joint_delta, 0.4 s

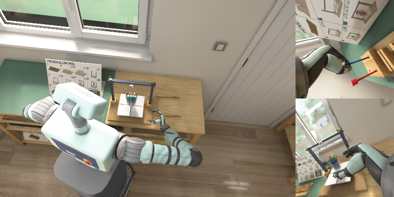R joints 37 74 -85 104 44 41 70, 380 -200 242, -1 97 -26, 99 4 10, 60, tips 13 3 105, 20 76 105, 5 75 105. L joints -1 47 -21 94 36 -129 95, 264 545 120, -60 49 -63, -64 -77 2, 4, tips 12 -27 105, 13 -49 105, 6 -37 61. Torso joints 411. Base. Camera -264 -364 1486, 51 16 -84, 41 -91 7

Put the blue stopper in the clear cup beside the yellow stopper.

R500500500500500500500499i500500500m500500500 L493500519523510477496496t500497499i500502499m500500499 B500500500
